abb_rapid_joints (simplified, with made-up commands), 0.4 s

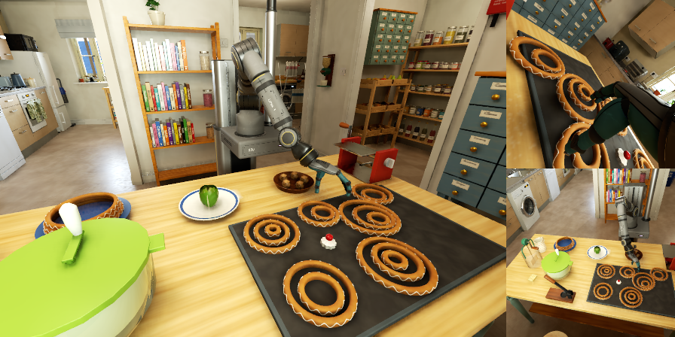R joints 30 45 30 110 -63 -17 17, 551 77 70, 20 14 -97, 79 56 24, 81, tips 13 -9 103, 17 87 105, 3 89 105. Torso joints 583. Base. Camera 1024 -396 433, -84 36 -41, 39 92 -1
MoveAbsJ [29.9,45.4,30.5,110.3,-62.9,-17.2,17.3], v10, fine, tool0;
g_MoveTo 80.6;
Set_thumb [13.0,-9.1,103.3];
Set_index [17.5,87.4,104.6];
Set_middle [3.4,89.1,105.0];
Set_torso [582.6];
Set_base [0.0,0.0,0.0];

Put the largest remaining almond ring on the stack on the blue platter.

MoveAbsJ [29.3,47.2,35.7,105.6,-67.0,-4.5,24.0], v60, fine, tool0;
g_MoveTo 43.8;
Set_thumb [13.1,15.5,104.2];
Set_index [17.4,66.5,105.4];
Set_middle [3.5,69.5,105.0];
